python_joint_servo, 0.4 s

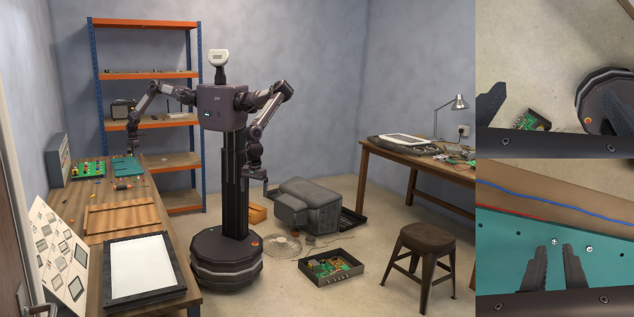R joints 13 105 -82 76 -23 28 98, 148 -709 821, 0 0 -100, 29 96 0, 18. L joints -49 122 13 95 -48 17 119, 439 455 897, 0 0 -100, 0 -100 0, 110. Torso joints 763. Base. Camera 1763 1190 1525, -81 -51 -29, -53 85 0
right.servo_j([0.226, 1.831, -1.432, 1.327, -0.402, 0.481, 1.706])
right.gripper.move(0.018)
left.servo_j([-0.858, 2.122, 0.234, 1.665, -0.845, 0.288, 2.082])
left.gripper.move(0.110)
torso.move(0.763)
base.move(0.000, 0.000, 0.000)

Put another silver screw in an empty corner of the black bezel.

right.servo_j([0.225, 1.814, -1.437, 1.313, -0.396, 0.479, 1.706])
